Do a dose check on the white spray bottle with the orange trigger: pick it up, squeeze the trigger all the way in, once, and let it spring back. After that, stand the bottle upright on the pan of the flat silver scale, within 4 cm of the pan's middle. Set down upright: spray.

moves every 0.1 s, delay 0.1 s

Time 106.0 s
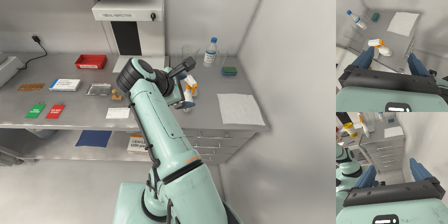C553 R583607205509542590600495492094e505566157 L517588336558565549525544414094e515568242

hold
L498505507499500497500
L496513517497501491500
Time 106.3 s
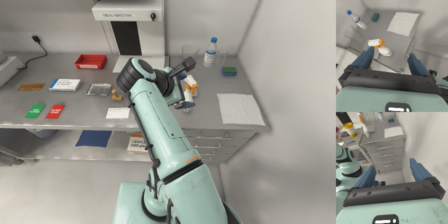C553 R583607205509542590600495492094e505566157 L517588336558565549525544414094e515568242

L492522529495502485500
L490529538493502480500
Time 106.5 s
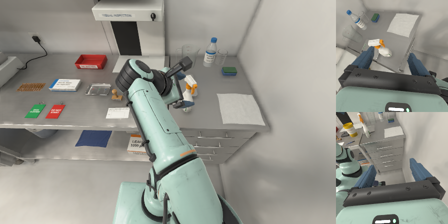C553 R583607205509542590600496492094e504566157 L517590339561563548527541413094e514568244

L489533543492502478500
L489535545492502477500e473482567
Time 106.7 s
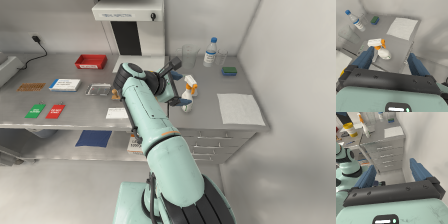C553 R583607205509542590600495492094e505566157 L515594345568558545529534411094e510564250

L490536545492502476500e477487576
L490536545492502476500e483494585
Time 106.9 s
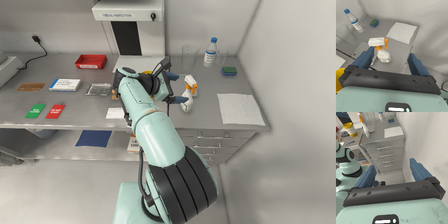C553 R583607205509542590600495492094e505566157 L513600352576550541532526409094e505561260

L492537543492502477500e490503590
L494538541493502477500
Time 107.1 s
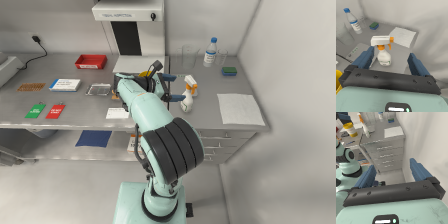C553 R583607205509542590600495492094e505566157 L512606359583541538534517407094e501560273

L498537533494502480500
L504534524495502482500
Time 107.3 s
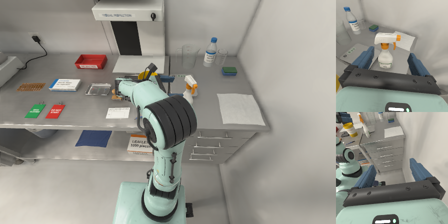C553 R583607205509542590600496492094e505566157 L511611366588532535534509406094e501560287

L506525513496501488500
hold
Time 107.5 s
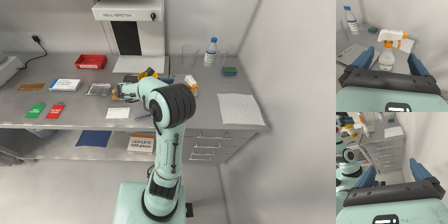C553 R583606205509542590600495492094e505566157 L512617369591524533533503406094e502564301

L502505501499500497500
hold
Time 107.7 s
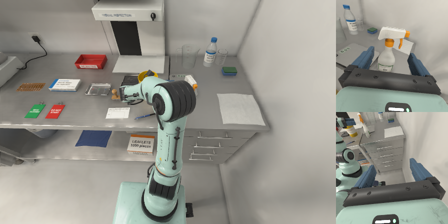C553 R583606205509542590600495492094e505566157 L512619370592521533533500406094e503566306

hold
hold
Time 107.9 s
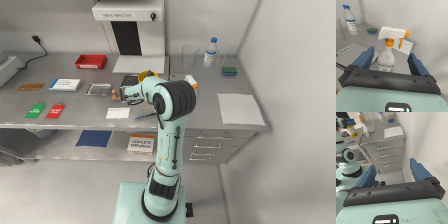C553 R583606205509542590600495492094e505566157 L512619370592521533533500406094e504567307

L513504504500500500490
L527508507
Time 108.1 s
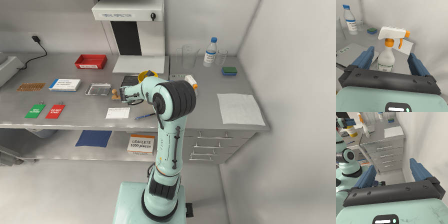C553 R583606205509542590600495492094e505566157 L512619370592521533533500406092e503567307

L540511511
L545511513500499500500
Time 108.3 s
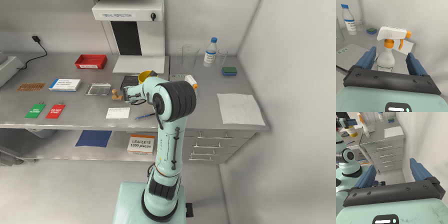C553 R583606205509542590600495492094e505566157 L517621372592521533533500406084e504566307

L543510514
L539509513
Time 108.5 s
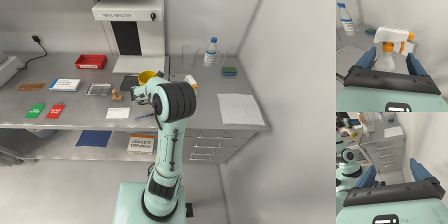C553 R583607205509542590600495492094e505566157 L524623374592521533533500406084e504566305

L531508511
L524506509
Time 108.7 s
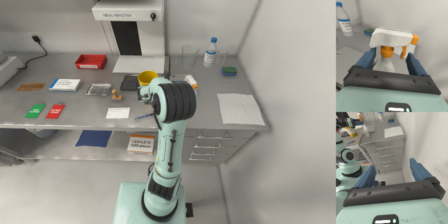C553 R583607205509542590600495492094e505566157 L531624376592521533534500406084e504565305

L515504505
hold
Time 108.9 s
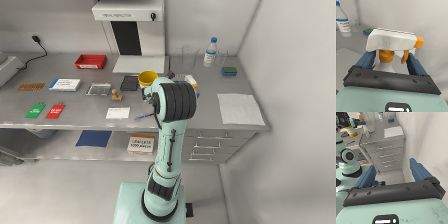C553 R583606205509542590600495492094e505566157 L534625377592521533534500406084e504566305

hold
hold
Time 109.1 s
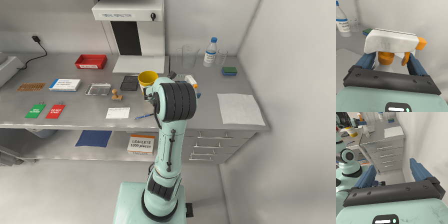C553 R583606205509542590600495492094e505566157 L535625378592521533534500406084e504566305

hold
L499498500500500500497
L498497500
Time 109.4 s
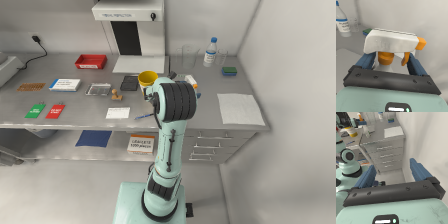C553 R583606205509542590600495492094e505566157 L536625378592521533534500406084e504566305

hold
L499498500500500500497
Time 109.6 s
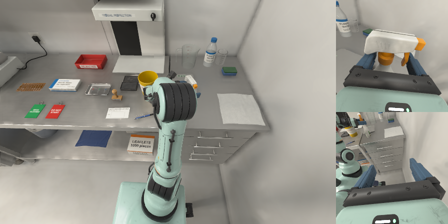C553 R583606205509542590600495492094e505566157 L535625378592521533534500406081e504565305

hold
L500500500500500500497
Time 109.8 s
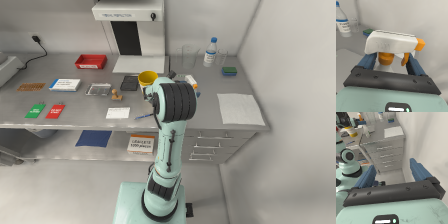C553 R583606205509542590600495492094e505566157 L535625378592521533534500406078e504565304

hold
L500500500500500500497
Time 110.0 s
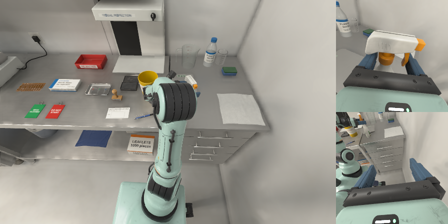C553 R583606205509542590600495492094e505566157 L535624378592521533534500406075e504565304

hold
L500500500500500500497
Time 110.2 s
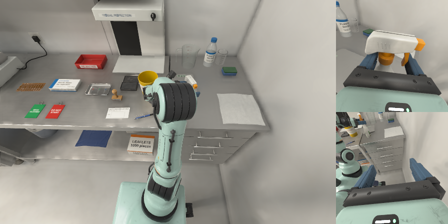C553 R583606205509542590600495492094e505566157 L535624378592521533534500406072e504565304

hold
L500500500500500500497
